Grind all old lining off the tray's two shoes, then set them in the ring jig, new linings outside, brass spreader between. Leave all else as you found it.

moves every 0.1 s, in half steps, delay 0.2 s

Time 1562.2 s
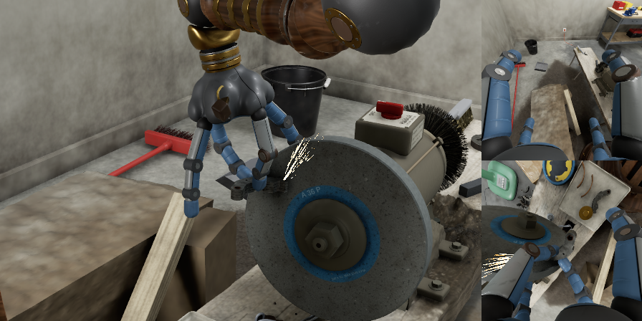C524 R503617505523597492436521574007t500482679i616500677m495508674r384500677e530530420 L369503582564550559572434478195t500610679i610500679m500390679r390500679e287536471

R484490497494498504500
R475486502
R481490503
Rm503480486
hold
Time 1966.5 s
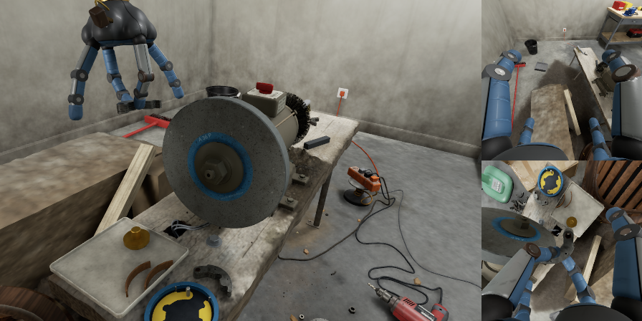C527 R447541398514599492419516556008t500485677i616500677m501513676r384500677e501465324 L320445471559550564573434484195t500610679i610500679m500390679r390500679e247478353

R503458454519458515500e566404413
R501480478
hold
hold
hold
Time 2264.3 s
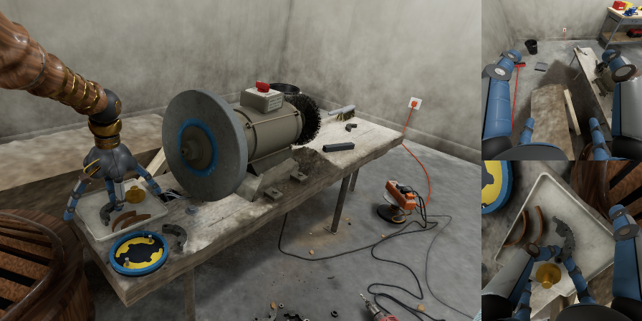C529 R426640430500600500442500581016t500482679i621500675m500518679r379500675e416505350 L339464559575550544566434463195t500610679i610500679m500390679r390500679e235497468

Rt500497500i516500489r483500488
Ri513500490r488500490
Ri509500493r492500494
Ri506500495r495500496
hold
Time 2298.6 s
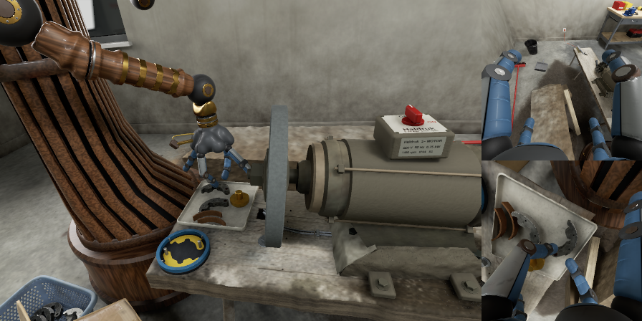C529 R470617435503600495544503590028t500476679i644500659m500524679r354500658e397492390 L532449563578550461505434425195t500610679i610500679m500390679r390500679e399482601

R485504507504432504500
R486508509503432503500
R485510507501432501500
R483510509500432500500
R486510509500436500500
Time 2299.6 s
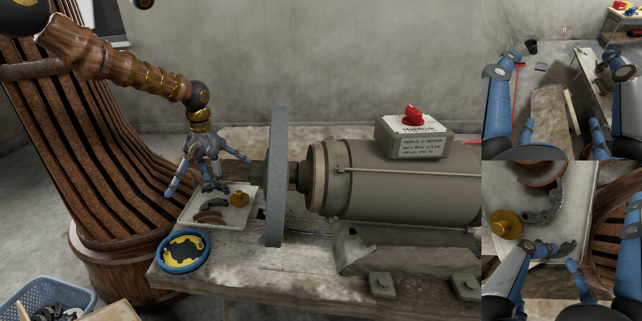C529 R463622438500600500446501584028t500476679i644500659m500524679r354500658e411488376 L532449563578550461505434425195t500610679i610500679m500390679r390500679e399482601

R499516507500496500500
R499508507
hold
hold
hold
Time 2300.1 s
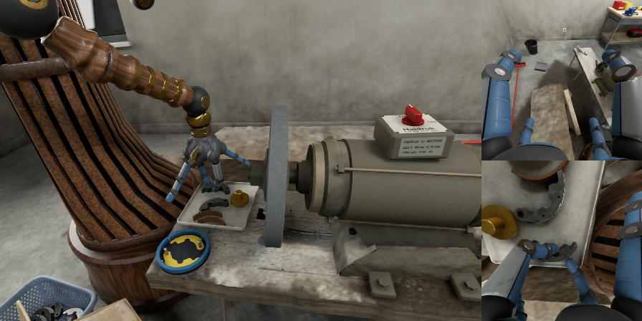C529 R463625439501600500444500583028t500476679i644500659m500524679r354500658e412489378 L532449563578550461505434425195t500610679i610500679m500390679r390500679e399482601

Rt500505500i502500498m500495500
hold
Rt500505500m500495500
Rt500505500m500495500
Rt500505500m500495500
Rt500501499m500498499
Rt500506496i501500499m500489494r503500502
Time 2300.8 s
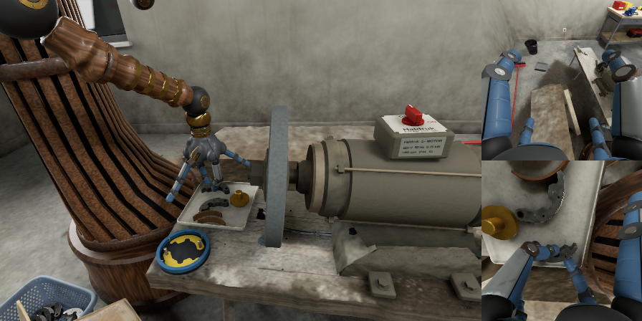C529 R463625439501600500444500583018t500481679i643500660m500519680r354500658e412489378 L532449563578550461505434425195t500610679i610500679m500390679r390500679e399482601

Rt500512492i497500502m500481488r507500506
Rt500517490i494500505m500476484r508500506
Ri492500506m500478486r508500506
Ri494500504m499479487r508500506
Ri495500503r508500505
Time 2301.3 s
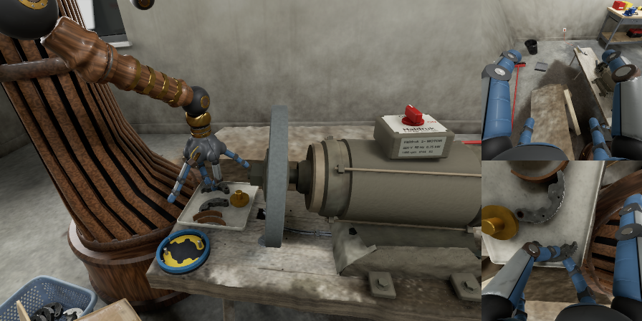C529 R463625439501600500444500583010t500484677i636500666m501515677r361500663e412489378 L532449563578550461505434425195t500610679i610500679m500390679r390500679e399482601

Ri499500501m498479487r508500505
Ri502500499r508500505
Rr508500505
Rr508500505
Rr509500504
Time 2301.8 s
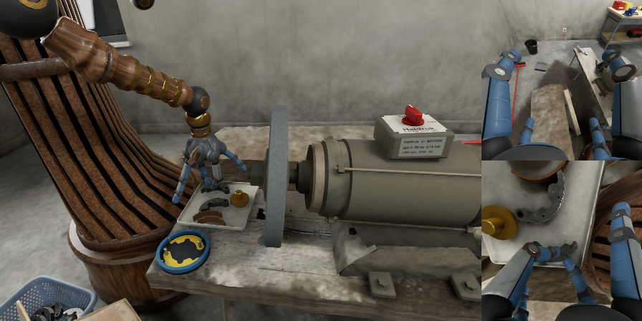C529 R463625439501600500444500583010t500485677i628500672m501515677r372500671e412489378 L532449563578550461505434425195t500610679i610500679m500390679r390500679e399482601

Rr508500504
hold
hold
hold
hold
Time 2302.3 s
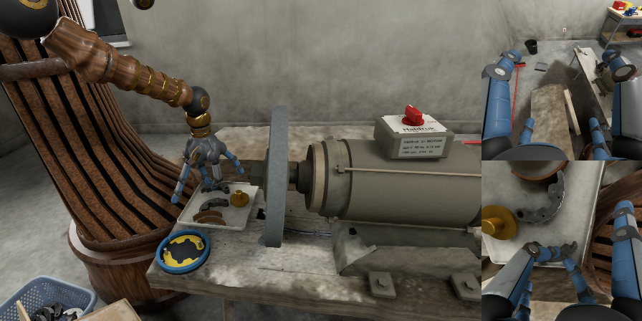C529 R463625439501600500444500583010t500485677i629500671m501515677r384500677e412489378 L532449563578550461505434425195t500610679i610500679m500390679r390500679e399482601

R501494501
R501484501
R500470503
R501456501
R504440496500504500500
R508428491500508500500
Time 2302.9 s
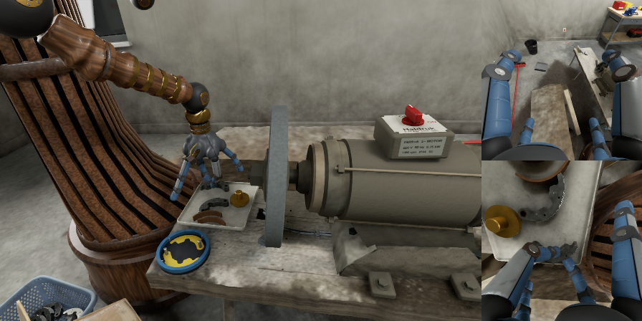C529 R463620439501600500444500583010t500485677i629500671m501515677r384500677e411488375 L532449563578550461505434425195t500610679i610500679m500390679r390500679e399482601

R514410483500512500500e481472451
R521394476500518503500m497480488r501500500
R525386471500522503500
R525386471500522500500
R528388471499522499500
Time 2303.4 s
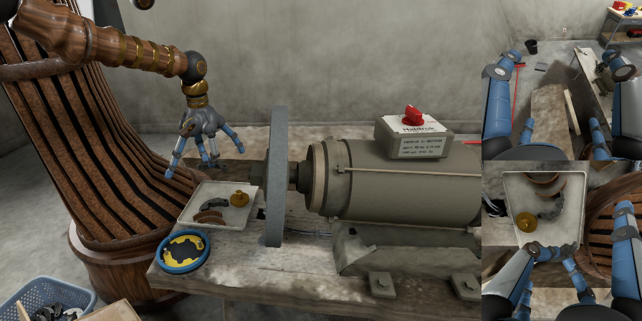C529 R467592434500600500456500590010t500485677i629500671m500515677r385500677e405481364 L532449563578550461505434425195t500610679i610500679m500390679r390500679e399482601

R534388471499522499500
R539390471499520496500
R545392471498518493500
R549394473498520493500e487486487
R551394471498520493500
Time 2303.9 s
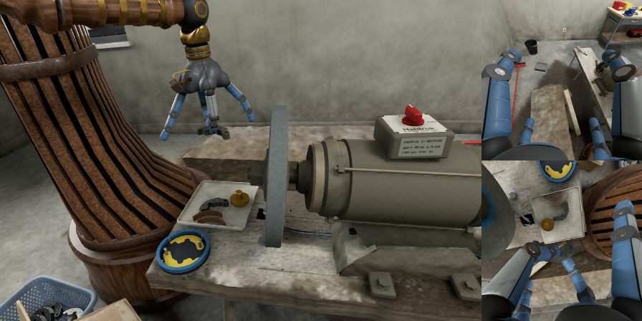C529 R476561425504600500474501597010t500485677i629500671m500514677r385500677e397476359 L532449563578550461505434425195t500610679i610500679m500390679r390500679e399482601

R549394470498520493500
R545402474498518493500
R530440487
R514480497499504499500
hold
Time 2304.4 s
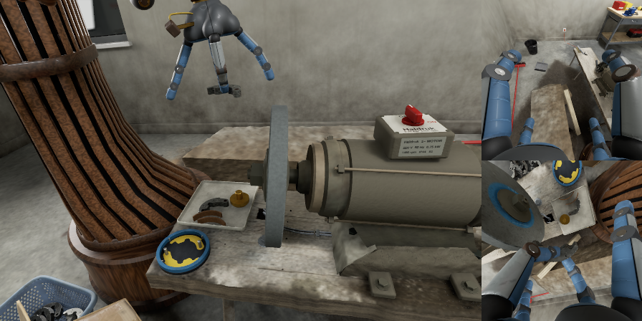C529 R486536418509600499490502599010t500485677i629500671m500514677r385500677e398477360 L532449563578550461505434425195t500610679i610500679m500390679r390500679e399482601

R501502501
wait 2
R503502503
hold
R501502504
Rm499480488
hold
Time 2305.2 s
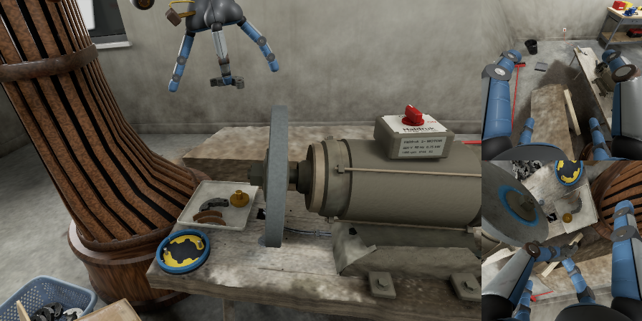C529 R487536418509600499491502600010t500485677i629500671m500514677r385500677e398477360 L532449563578550461505434425195t500610679i610500679m500390679r390500679e399482601

hold
R527524515501526504500
R553548526502554510500
R563560533500564514500
R560558530497562511500
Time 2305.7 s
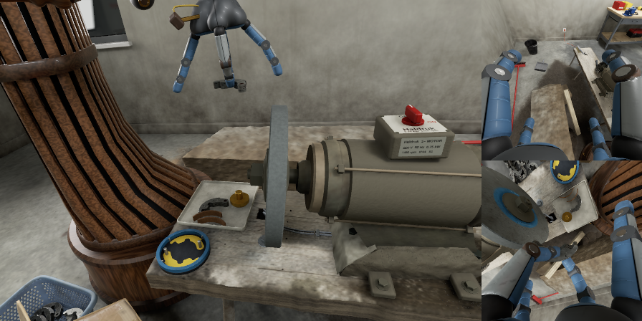C529 R492541421505600498510501599010t500485677i629500671m500514677r385500677e401484370 L531449563578550461505434425195t500610679i610500679m500390679r390500679e399482601

R550556509496552510500
R539554485496536507500
R526548467497518503500
R516540455499506499500e490494482
R508530457
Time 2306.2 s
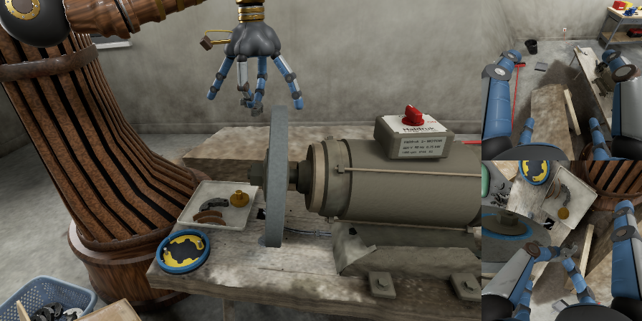C529 R504557419495600496549506587010t500485677i629500671m500514677r385500677e410494390 L532449563577550461505434425195t500610679i610500679m500390679r390500679e399482601

R505520472
R506510489t500515491m500481488
hold
hold
hold
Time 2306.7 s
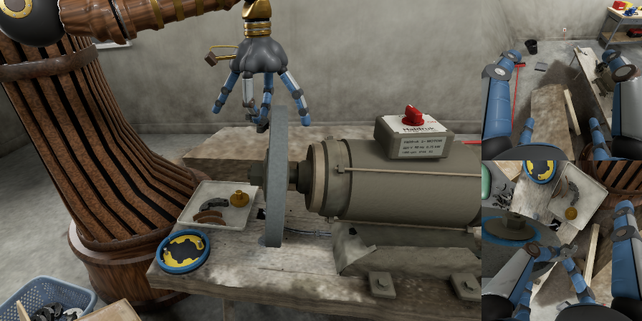C529 R505560413496600496549505587010t500485677i629500671m500514677r385500677e409493388 L532449563578550461505434425195t500610679i610500679m500390679r390500679e399482601

hold
R506500500
R510500501
R509502503
R504502501
hold
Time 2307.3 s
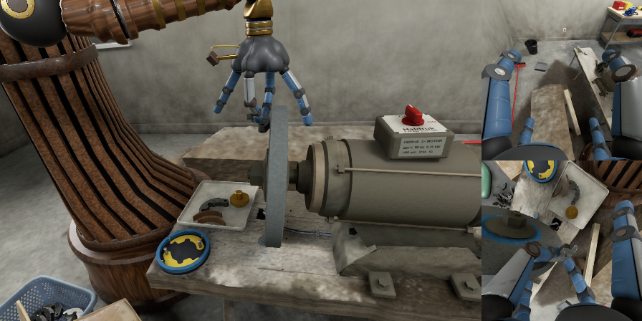C529 R506560413496600496549505587010t500485677i629500671m500514677r385500677e410493389 L532449563578550461505434425195t500610679i610500679m500390679r390500679e399482601

hold
hold
R504502501
hold
R504500501
R506500500
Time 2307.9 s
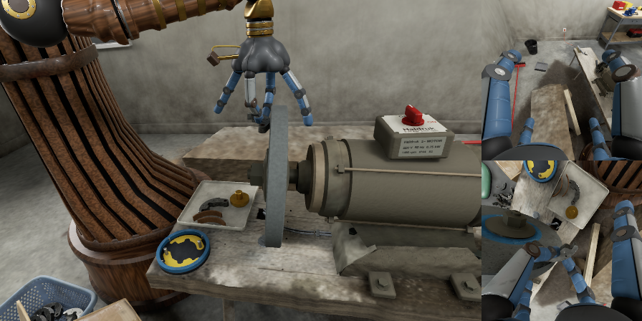C529 R507561413496600496549505587010t500485677i629500671m500514677r385500677e410494389 L532449563578550461505434425195t500610679i610500679m500390679r390500679e399482601

hold
hold
R506502500
hold
hold
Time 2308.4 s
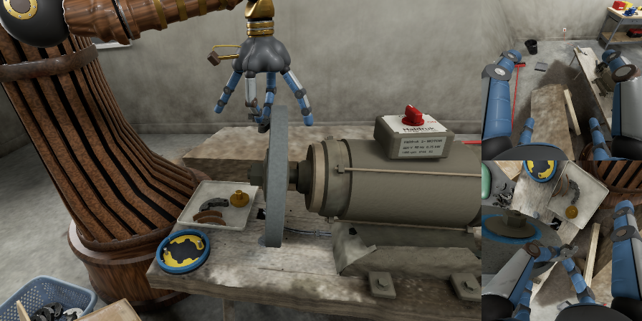C529 R507560413496600496549505587010t500485677i629500671m500514677r385500677e411494389 L532449563578550461505434425195t500610679i610500679m500390679r390500679e399482601

R508502500
hold
R507500498
Rm503481488
hold
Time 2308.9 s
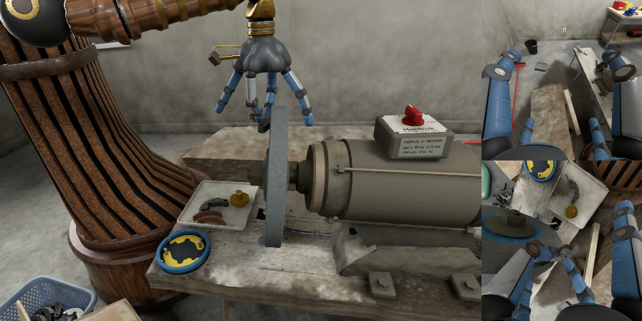C529 R507561413496600496549505587010t500485677i629500671m499514677r385500677e411494390 L531449563578550461505434425195t500610679i610500679m500390679r390500679e399482601

hold
R507502498
hold
R510502498
hold
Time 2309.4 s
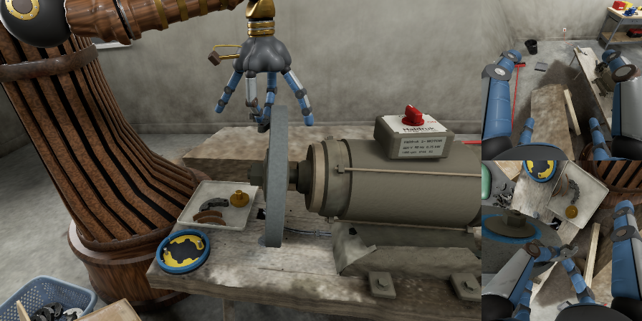C529 R507560413496600496549505587010t500485677i629500671m499514677r385500677e411494390 L532449563578550461505434425195t500610679i610500679m500390679r390500679e399482601

hold
R504502499
R501502499
R497500500
R496500501
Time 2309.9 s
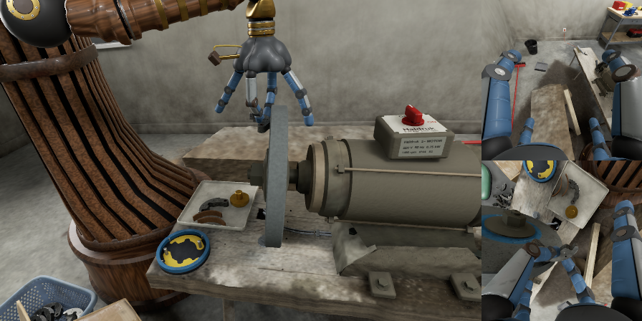C529 R507560413496600496550505587010t500485677i629500671m499514677r385500677e411494390 L532449563578550461505434425195t500610679i610500679m500390679r390500679e399482601

R494500503
R493500504
R494500503
hold
hold
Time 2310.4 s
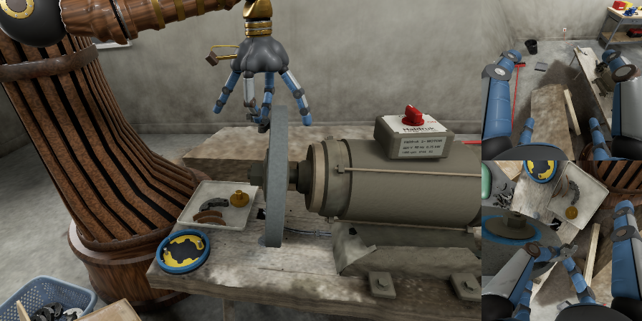C529 R505560413496600496549505587010t500485677i629500671m501514677r385500677e409493388 L532449563578550461505434425195t500610679i610500679m500390679r390500679e399482601

hold
R498484528496502504500
R494466552493504507500
R498448557497500506500
R502438541501494504500
